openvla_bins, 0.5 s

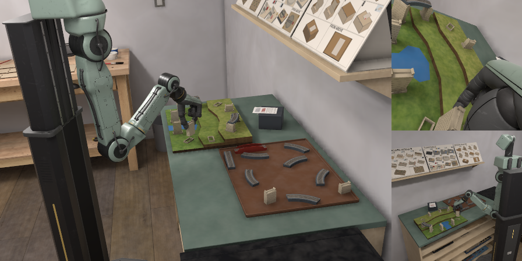R -26 -32 1922, 8 91 40, 64 -36 68, 20, tips 20 30 149, 20 82 150, 8 54 76, -14 52 68. Base. Camera 876, -6 -91 -42

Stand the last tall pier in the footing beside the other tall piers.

120 139 139 127 127 128 10 128 128 128 128 128 128 128 128 128 128 128 128 128 128 128
